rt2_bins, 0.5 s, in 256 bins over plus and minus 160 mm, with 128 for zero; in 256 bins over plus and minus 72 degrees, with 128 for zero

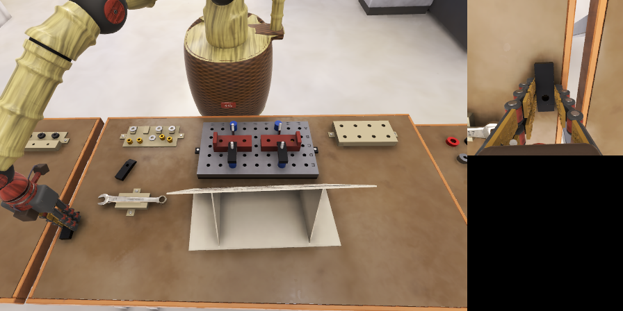R 700 -461 24, -1 -1 -100, 9 -100 1, 27. Base. Camera 958 61 709, -59 -4 -81, -2 100 -4

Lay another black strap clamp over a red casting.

0 128 128 144 128 128 130 217 128 128 128
